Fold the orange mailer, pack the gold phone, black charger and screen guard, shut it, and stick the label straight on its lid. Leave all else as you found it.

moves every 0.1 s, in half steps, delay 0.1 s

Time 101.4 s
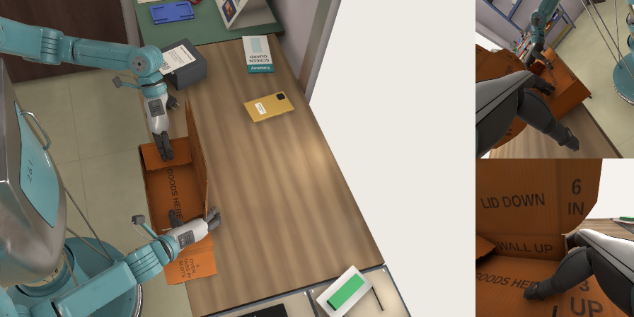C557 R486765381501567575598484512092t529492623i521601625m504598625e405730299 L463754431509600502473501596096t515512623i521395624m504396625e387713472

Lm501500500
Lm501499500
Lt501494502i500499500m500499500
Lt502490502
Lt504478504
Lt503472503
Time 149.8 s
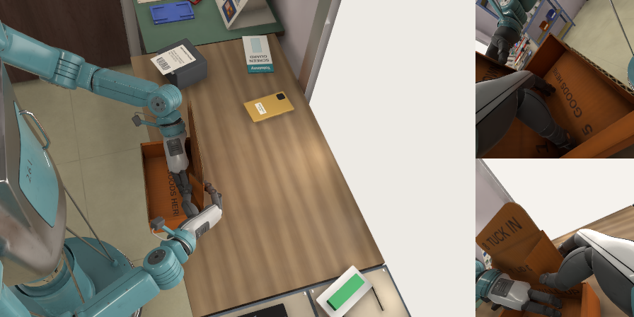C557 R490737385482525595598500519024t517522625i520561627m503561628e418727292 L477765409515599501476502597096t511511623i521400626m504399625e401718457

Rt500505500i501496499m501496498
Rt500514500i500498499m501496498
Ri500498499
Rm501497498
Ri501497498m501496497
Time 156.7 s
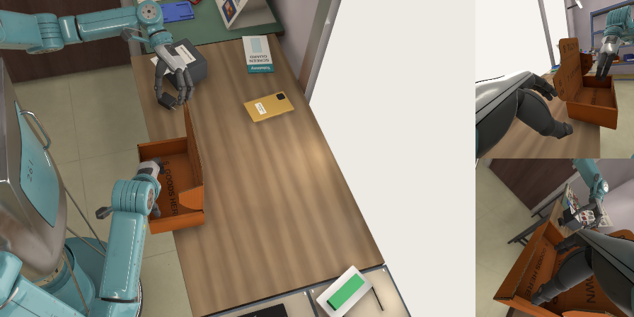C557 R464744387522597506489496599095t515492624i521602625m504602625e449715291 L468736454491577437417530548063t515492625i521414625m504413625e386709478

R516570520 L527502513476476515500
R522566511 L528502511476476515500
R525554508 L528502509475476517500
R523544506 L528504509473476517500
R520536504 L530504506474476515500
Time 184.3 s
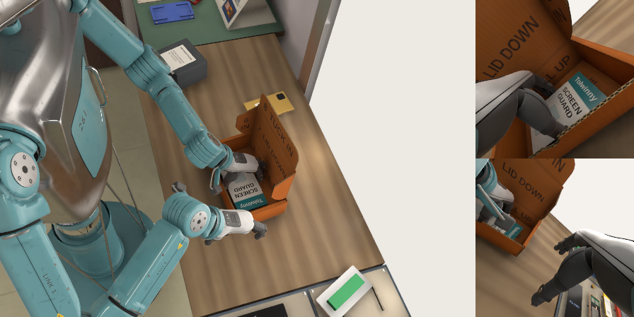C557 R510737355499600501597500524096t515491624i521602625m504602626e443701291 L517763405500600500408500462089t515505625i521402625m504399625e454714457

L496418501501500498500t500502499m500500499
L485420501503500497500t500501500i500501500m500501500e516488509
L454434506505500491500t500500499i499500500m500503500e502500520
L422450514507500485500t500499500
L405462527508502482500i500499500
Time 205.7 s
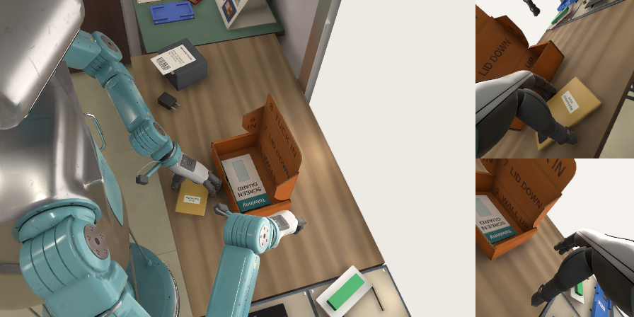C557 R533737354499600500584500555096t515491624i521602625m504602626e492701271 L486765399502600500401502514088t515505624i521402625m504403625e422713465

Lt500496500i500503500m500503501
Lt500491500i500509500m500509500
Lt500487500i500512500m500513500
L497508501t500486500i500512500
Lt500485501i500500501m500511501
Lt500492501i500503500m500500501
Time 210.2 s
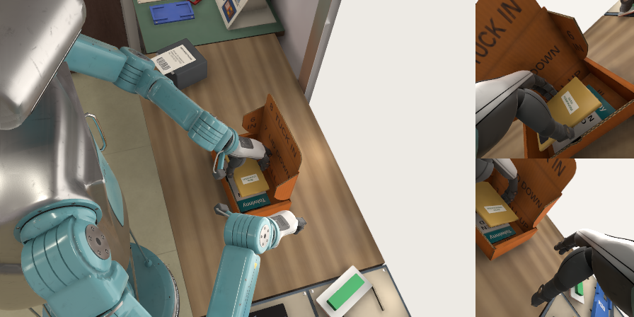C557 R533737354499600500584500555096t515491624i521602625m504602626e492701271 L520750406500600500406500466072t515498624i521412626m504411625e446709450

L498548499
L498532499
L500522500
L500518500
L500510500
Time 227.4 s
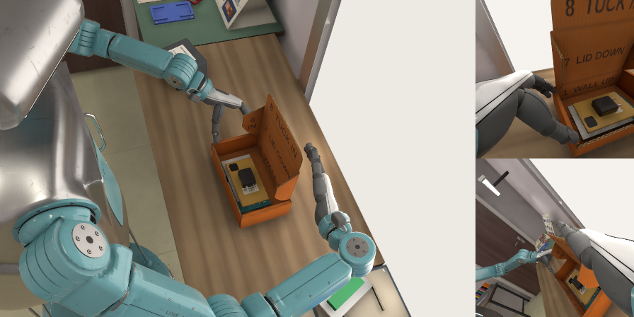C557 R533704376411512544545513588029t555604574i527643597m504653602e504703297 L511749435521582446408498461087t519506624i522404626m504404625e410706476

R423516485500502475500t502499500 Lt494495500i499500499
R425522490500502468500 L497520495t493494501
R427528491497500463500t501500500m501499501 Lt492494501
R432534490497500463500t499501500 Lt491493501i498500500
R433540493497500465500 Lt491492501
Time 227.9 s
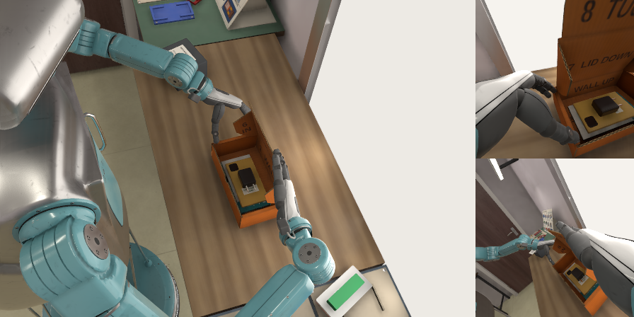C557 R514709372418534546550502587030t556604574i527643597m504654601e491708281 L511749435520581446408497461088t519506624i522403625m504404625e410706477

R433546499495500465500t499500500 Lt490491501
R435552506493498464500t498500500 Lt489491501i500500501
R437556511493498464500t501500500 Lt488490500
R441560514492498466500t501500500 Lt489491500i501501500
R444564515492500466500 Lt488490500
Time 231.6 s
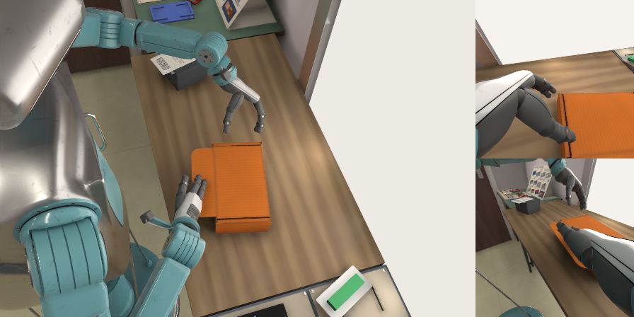C557 R472749378447577537562506578029t555604574i527643597m504652604e452722276 L517740432492572431412463471083t515502624i521404625m504404625e428699476

R491474495492516535500m499502495 L531490496481508532500
R493474496493516534500m499505492 L532490498481506532500
R495476496493514534500m499500500 L533492496482506530500
R499478497493514534500m499499503 L533496496482506530500
R501480498494514532500m499497505 L527506490486504525500
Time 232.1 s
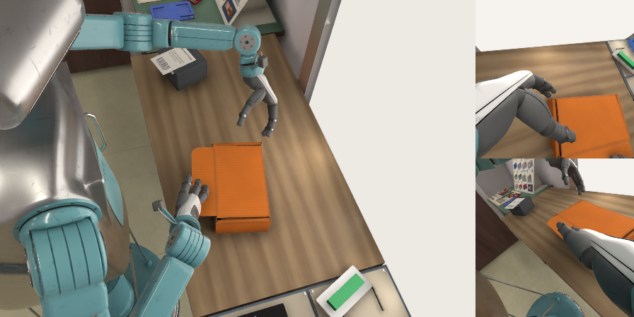C557 R469741377431560541567531568031t555604574i527643597m504657594e452723278 L525736431468552421426435486084t515503624i521404625m504404625e449692466

R499482496494512530500m499497505 L520518485490504518500
R499488496496510526500 L511528480494502513500
R501502498495508522500m499498503 L504532476
R503518499496506513500m499498503e487504506 L499536478
R500532500497504508500 L496536482
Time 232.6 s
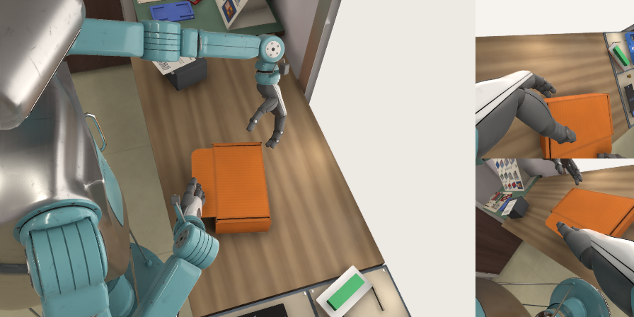C557 R469737376423543546563550559030t555604574i527643597m506655599e452724280 L529740426459539418436423496084t515503624i521404625m504404625e465683448

R498540499m495498503 L494528485
R498544499m494500501 L490518492
R497546501m492500501 L489510501
R497546501m491501500 L493504502
R506538500m490502498
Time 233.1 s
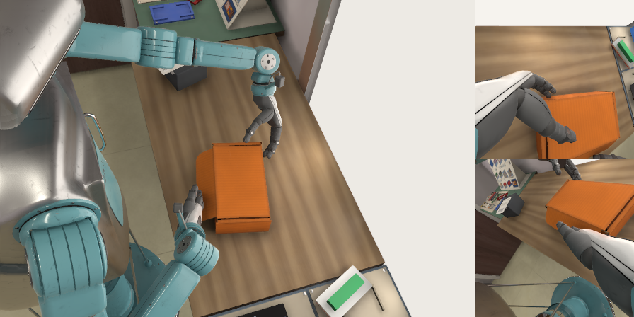C557 R469745377423542548563551558028t555604574i527643597m511650605e449724280 L527746423459540418436423495084t515503624i521404625m504404625e462688450

R519522500m490503496
R527508494498496499500i500501499m496503497 L500500500500496500500m500501501
R534504480498488499500i500502498m500502497 L498500499500490500500m500502501
R543502466500482500500i500503497m502502498 L496502499499482502500
R554500457500476500500m504501498 L497502497499474502500
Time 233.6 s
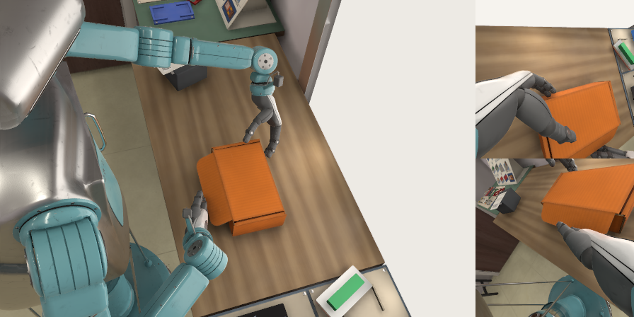C557 R474750375420541544560553560029t555604574i527641599m500654601e453724281 L527746423462540417436424492085t515503624i521404625m504401625e459691453

R557500456500474500500i500503497m503502498 L495502496497472501500m500504500
R553500461501476498500m502502498 L494500494497476501500e457524534
R540500473501482498500i500501498 L496500494497484501500m500505500
R521500486i500502497m501502497 L497500495498492499500
R508500496i501504495
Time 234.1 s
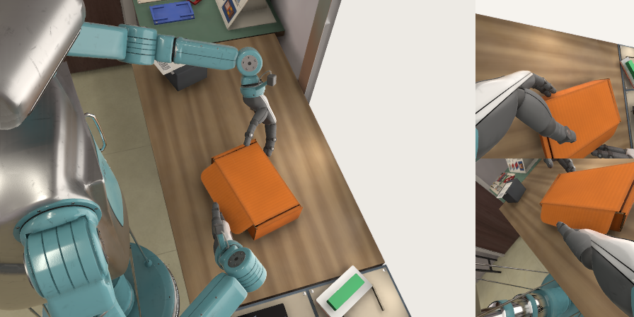C557 R485750364413541527547553571028t555604574i526641600m504654602e467721280 L527746422480540411439424480085t515503624i521404625m505402625e448698461

Ri501505493 Lm499505501
Ri501506493m500501498
Ri501506492 L497502495501496498500
Ri501505493m500501498 L496504488506488487500
Ri502505493 L493508483509482478500m500506500
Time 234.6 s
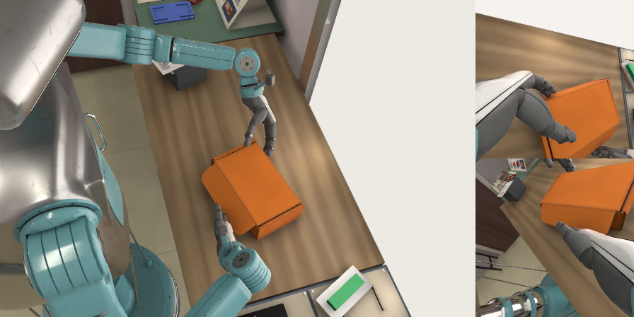C557 R486750363413541526546553571028t555604574i526642598m505652604e468720280 L527746422483541410438425478084t515503624i521404625m504402625e447699462

Ri502504495 L494508481511480474500m500505500
Ri502505495 L494508479511480474500
Ri503504495 L492508479512484470500
L491510482514490469500
Ri503504495 L490512484516496470500
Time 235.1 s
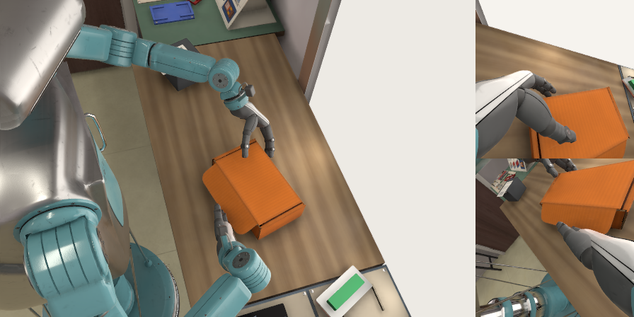C557 R486750363413541526546553571028t555604574i526644596m505651606e468720279 L527748418509552415428445459083t515503624i521404625m504405625e433706467

R497496503501492498500 L490514484516500470500
R487486508501478498500 L490514486516500470500m500503501
R479478514501472498500i502502497 L491512489513500475500
R477470520501474498500i501501499 L496506492507500485500
R477462526502482501500i500499502 Lm500502500
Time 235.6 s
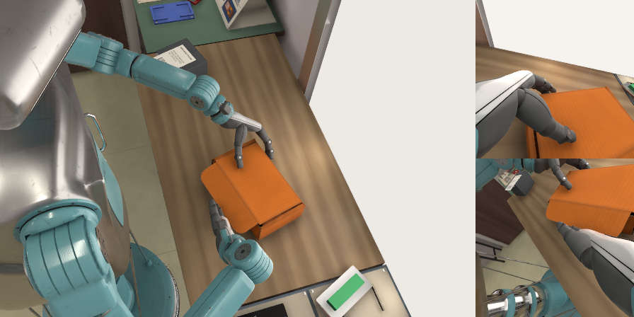C557 R483748364410541515538553576030t555604574i528647592m505651606e472720282 L525751416525559424417472451084t516503624i521404625m504405626e424712466

R477456532502490501500i499497504 Lm500501500
R482456536i498498503 Lm500500499
R491460541500500500500i499499502
R505468542i499498502 Lt498498500m500499499
R520482540i500499500 Lm500499500
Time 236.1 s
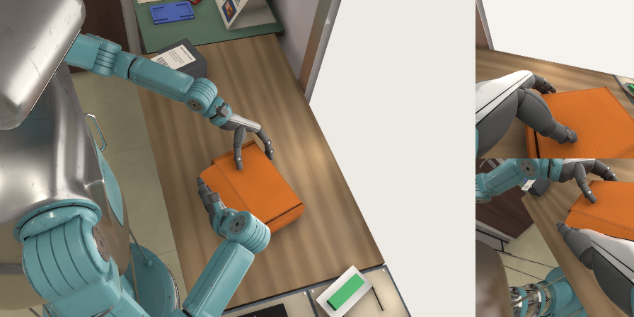C557 R478737373409542508531552579029t555604574i527645595m505651606e477721290 L525751415526560424417475451084t516504624i521404625m504405625e423713465

R525502533i500499501
R515520518 Lt498498500m500499500
R505530504 L500500500499500504500
R500528500m500503497 L502496501494500511500
R498522499m499503496 L505492504491500516500t500500501
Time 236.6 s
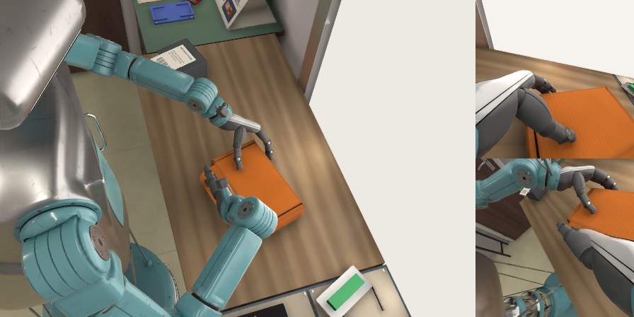C557 R482738379409541508531552579028t555604574i527644597m505651606e480721296 L525752415526560424417473451083t515502624i521404625m504404625e424712465

R498522499m498503496 L507492504487500519500t501501500
R500522500m497502496 L507492504487500519500
R500522500m495502496 L505492504489500520500e525480508
R501522498m495503496 L505494504490500518500
R501524498m494504496 L507494504490500518500
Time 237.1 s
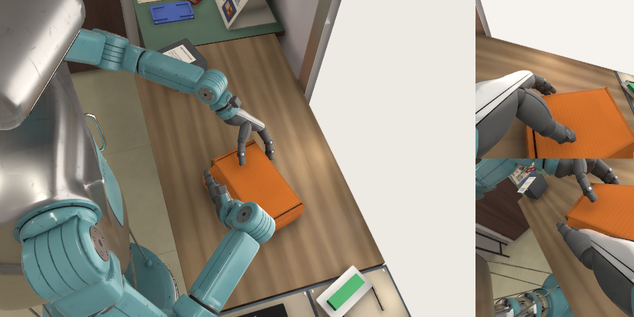C557 R482743379410542508531551580028t555604574i527643597m509651603e479722296 L526749416516555418423455455084t515503624i521404625m504403625e429708467

R501524498 L507494504490500518500
R502524501 L507494504489500520500
R502524501m492504495 L507494504489500520500
R503524499m491504496 L507496504490500518500m500502501
R503518499m491505494 L507496504487500519500
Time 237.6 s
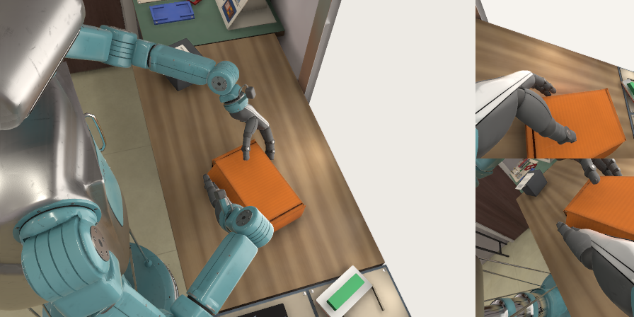C557 R482749379409542508531551580028t555604574i527643597m507651604e477723296 L527747417508549413432439460085t515503624i521404625m504402625e435705466

L511494506485500527500
L511494506486500525500m499504500
L506496502491500514500m499505500
Rm498504495
Lm499507500
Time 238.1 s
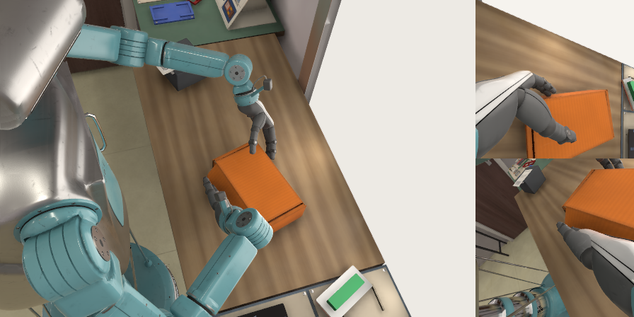C557 R482751379409541507530552580029t555604574i527643597m500653602e477723296 L529746418500539408444424467086t515503624i521404625m504400625e443702463

hold
R509496499m500503496 L499502497m499508500
R518486497500498500500
R524478497501496498500m501503496 Lm499509500
R524474504
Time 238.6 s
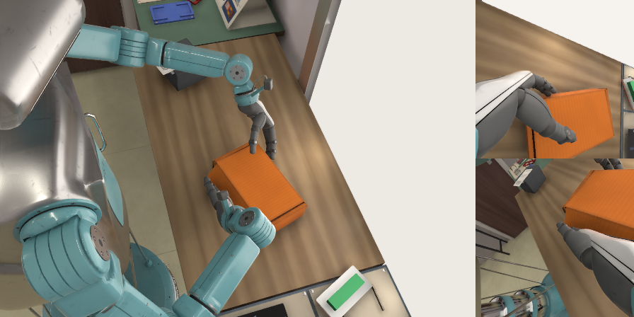C557 R483749378409540506528553580029t555604574i527643597m499652603e478722297 L529746418500540408444424467086t515503624i521404625m505400625e443702463

R520472509m502505494 L497500497m499510500
R520472511m503505494 Lm499511500
R522472511e513496517 Lm499511501
R520472511m504505494 Lm499511501
R518472510m505504494
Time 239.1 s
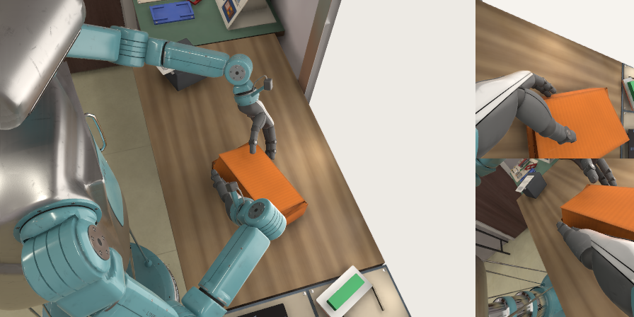C557 R488743380409541505528553580029t555604574i527643597m501653602e482721300 L529746418500540408444424467084t515503624i521404625m504403625e443702463

R516472509m505504495 Lm499509500
R518472510m504503496
R519474513
R523478514 Lm500508500
R527486515
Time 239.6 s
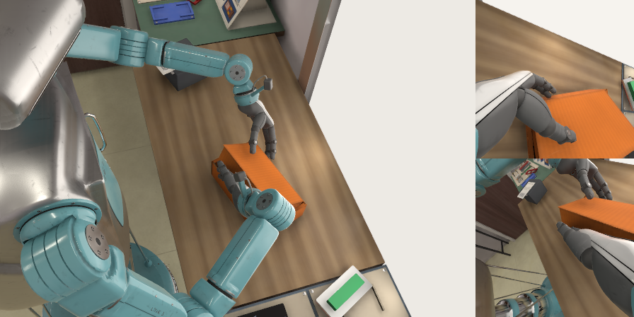C557 R491736383409541505528553580029t555604574i527643597m506652604e486719303 L529746418500540408444424467084t515503624i521404625m504404625e443702463

R518492510m500505494
R491494495 Lm500507500
R471492480m499502497 Lm500506500
R459486472500500500500m498501498
R458480469503498497500 Lm500503500
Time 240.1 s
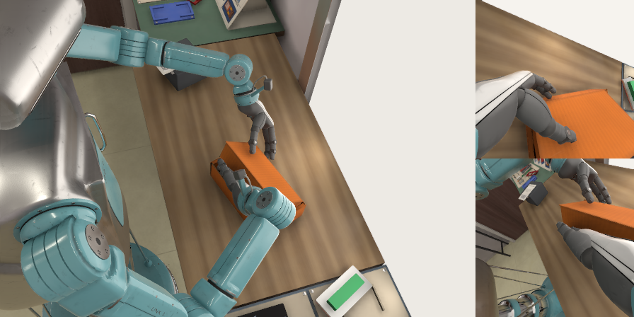C557 R490734382409542506529552580030t555604574i527643597m506656599e487719303 L529746418500540408444423467082t515503624i521404625m504407626e443702463

R460476468509496490500
R469480467516494484500m499501498 Lm500501500
R482490471521490480500m499498503 Lm500499500
R493498477527488477500m500497504
R499504478527488475500m500497504 Lm500498500
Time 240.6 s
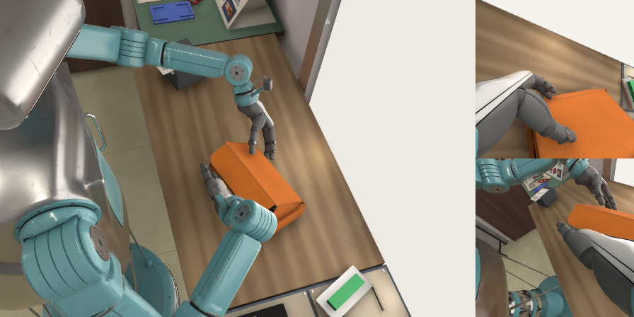C557 R482730374415552507530537588031t555604574i527643597m504656598e480720292 L529746417500539408444423467082t515503624i521404625m504408626e442702463

R500506481525490475500 Lm500497500
R503506484525490475500 Lm500497500
R506506487523490474500m500500501 Lm500497500
R509508490524490472500
R514508496522492471500e479502487
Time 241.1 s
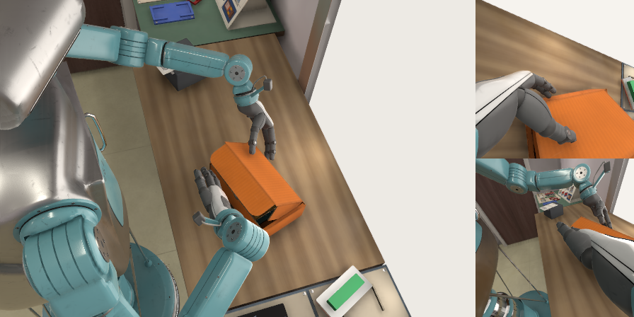C557 R484732370429569514527509596030t555604574i527643597m504654601e475720283 L529746417500539408445423467084t515503624i521404625m504404626e442702463

R517508499522494471500e480504491
R520508502521494469500m500500499e482504492
R523510506521496469500
R527508509519498468500m500500499
R528508511519498468500
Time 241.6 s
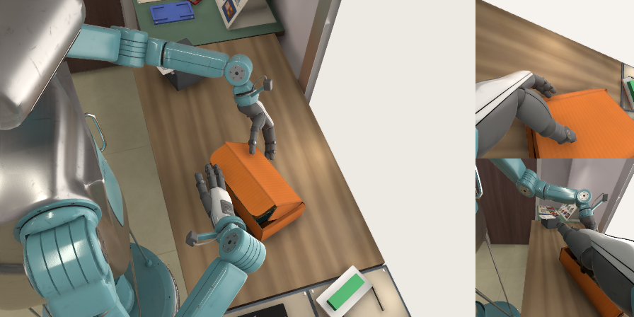C557 R490735371450582526520482596029t555604574i527643597m504654601e470720281 L529746417500539408445423467084t515503624i521404625m504404626e442702463

R531508514518498466500m500500501
R533508515518500466500
R535508516518500466500
R537506516518500466500m500499500
R531504514515500473500m500501499
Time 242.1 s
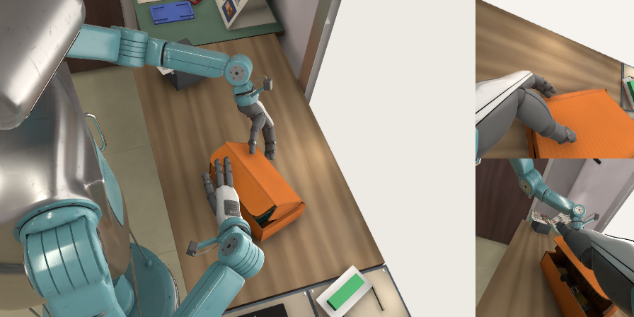C557 R499737375476589540511462592030t555604574i527643597m504654602e467721281 L529746417500539408445423467084t515503624i521404625m504404626e442702463

R516502508509500486500m500500499
hold
Rm500499501
hold
hold
hold
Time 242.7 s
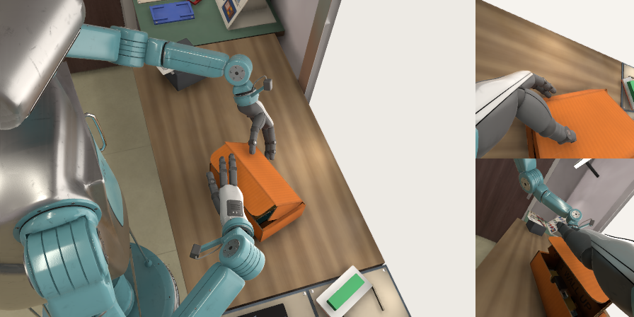C557 R503738377485588544507456590029t555604574i527643597m504653602e466722282 L529746417500539408445423467084t515503624i521404625m504404626e442702463

R496500501
hold
R498500499
hold
hold
R497522489500496500500 L502500488500492500500
